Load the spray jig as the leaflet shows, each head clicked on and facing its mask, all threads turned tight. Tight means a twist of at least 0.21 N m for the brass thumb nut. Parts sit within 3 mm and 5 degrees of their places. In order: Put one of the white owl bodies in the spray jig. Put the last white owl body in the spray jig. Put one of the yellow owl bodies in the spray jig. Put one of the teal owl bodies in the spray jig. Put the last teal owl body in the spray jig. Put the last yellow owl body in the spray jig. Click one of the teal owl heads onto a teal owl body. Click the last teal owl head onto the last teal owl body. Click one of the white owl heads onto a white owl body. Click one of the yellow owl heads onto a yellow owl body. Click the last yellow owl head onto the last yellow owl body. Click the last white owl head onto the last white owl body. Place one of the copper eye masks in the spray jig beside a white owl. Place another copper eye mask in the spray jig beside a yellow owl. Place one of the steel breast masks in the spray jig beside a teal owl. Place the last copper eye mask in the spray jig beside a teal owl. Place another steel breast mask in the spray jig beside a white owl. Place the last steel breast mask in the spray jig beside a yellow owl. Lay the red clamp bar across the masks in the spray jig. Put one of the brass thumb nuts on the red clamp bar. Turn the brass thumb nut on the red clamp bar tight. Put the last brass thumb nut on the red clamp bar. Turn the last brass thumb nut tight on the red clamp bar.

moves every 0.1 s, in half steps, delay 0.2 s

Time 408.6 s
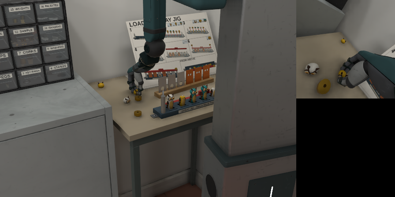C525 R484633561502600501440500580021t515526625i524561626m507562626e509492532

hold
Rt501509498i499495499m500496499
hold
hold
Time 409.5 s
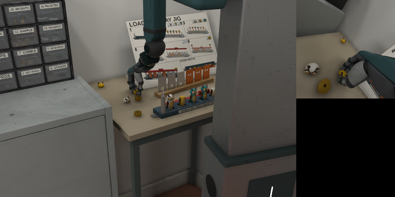C525 R484633561502600501440500580019t515527624i524561626m506561625e509492532

R507486494500502500500
R516474489499504502500
R533460475499506502500
R553452460499508502500
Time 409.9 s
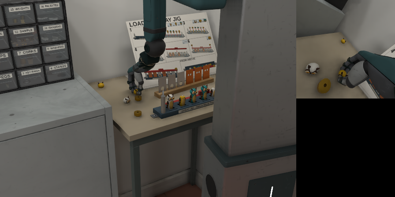C525 R484632560502600501440500580018t515528624i525560625m507561625e509491532

R567452447497512503500
R576458442497516503500
R580466439497516503500
R583474436497518503500
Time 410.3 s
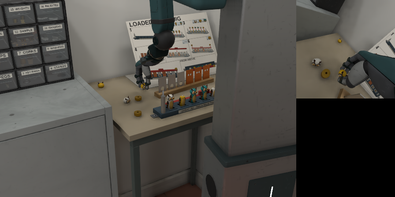C525 R496622551499600500446500584017t515528624i525560625m507560625e512480535

R584480434496520505500
R586488435496522505500
R583500436497522503500
R579510441497522503500
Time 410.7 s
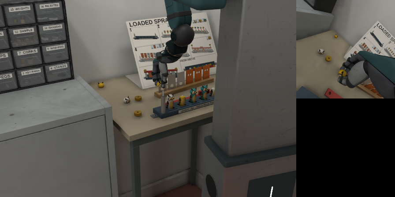C525 R510616539497600498456500590017t515528624i525560625m507560625e517479537

R562514453497518503500
R542512469499514502500
R523508484
hold
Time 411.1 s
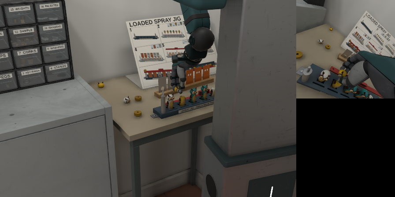C525 R526618527493600496471502596017t515528624i525560625m507560625e526488542

Rt504519494i497489497m499492497
hold
R500500500499498497500
R500504500497490492500
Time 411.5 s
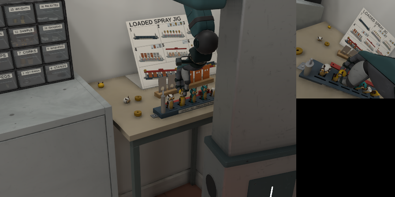C525 R528618525493600497473501596017t516528624i525561626m507560625e527489542

R500508500498482486500
R502510501
R501510503500494496500
R500510500
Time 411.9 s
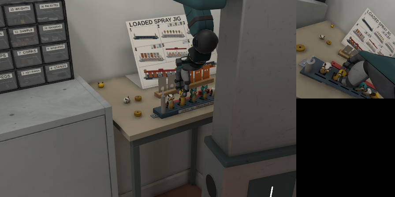C525 R529620525500600495465504594017t516529624i525561626m506560625e527488542

R500510500
hold
hold
Rt501519494m500494498
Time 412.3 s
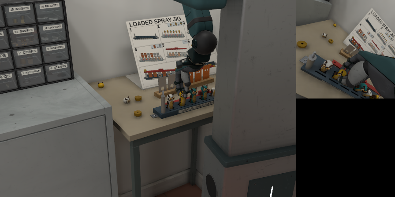C525 R529621526501600495464505593017t517528624i524561626m506559625e527489542

hold
hold
R499502497t500510498i499494498m500497499
R499496497t501500500i500499500m500499500
Rt500498500i500502500m500502500
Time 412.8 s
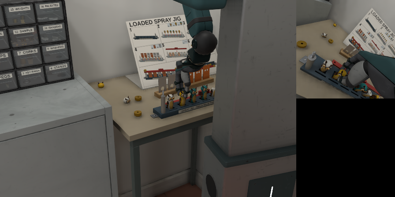C525 R529621526501600495464505593017t516528624i524561626m507559625e527489542

R500498500t500496500i500504500m500504500
Rt499492500i500512500m500512500
Rt499492500i499512499m500512500
Rt499498500i499507499m500508500
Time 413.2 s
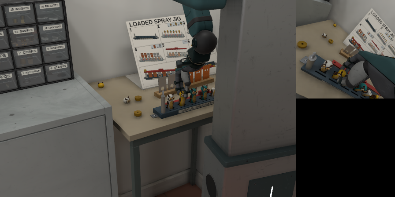C525 R529620526501600495464505593024t516525624i525564626m507563625e527488542

Rm500502500
Ri500499500
hold
hold
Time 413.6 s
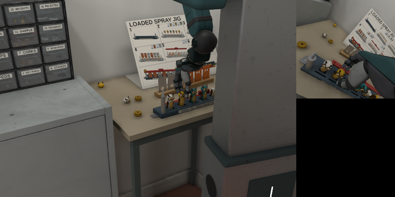C525 R529620526501600495464505593037t515521624i524573625m507572625e526488542

hold
hold
hold
Rt500502500i500497500m500498500
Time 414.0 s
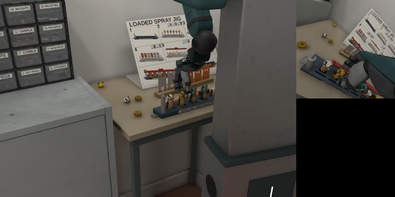C525 R529620526501600495464505593036t515521624i524572625m507572625e526488542

Rt500505500i500495500m500496500
Ri500495500m500496500
Rt500505500i500495500m500496500
Rt499504500i500495500m500496500
Rt499504500i500495500m500496500
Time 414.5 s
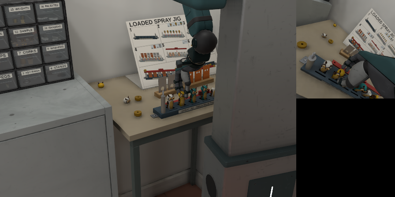C525 R529620526501600495464505593027t516525624i524567625m507568625e526488542

Rt500505500i500494500m500496500
Rt500499500i500500499m500496501
Rm500496500
Ri499501499m500495500
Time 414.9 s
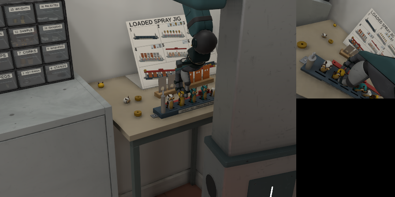C525 R529620526501600495464505593021t515528625i524564626m507563625e526488542

Rm500494499
Rt501501500i500501501m500495500
Rm500497500
Rt500507499i500499500m500499500
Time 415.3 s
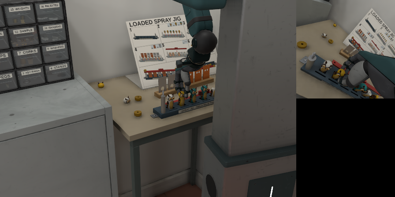C525 R529620526501600495464505593020t515526625i524565625m507558625e526488542

Rt500508498m500499499
Rt500509498i500496499m500497498
hold
Ri499496499m499495498
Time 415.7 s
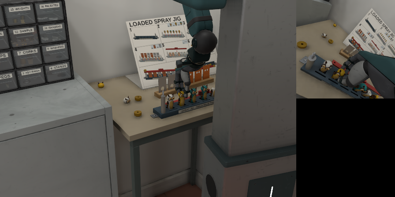C525 R529620526501600495464505593018t515528625i524565626m507558626e526488542

Rt500507499
Ri499497499
hold
Rt500508498
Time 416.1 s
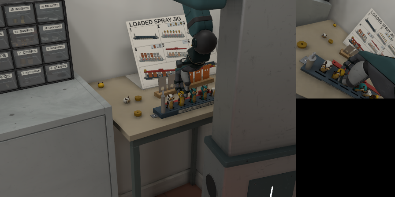C525 R529620526501600495464505593017t515529625i524564625m506558625e526488542

hold
hold
R500498500
hold
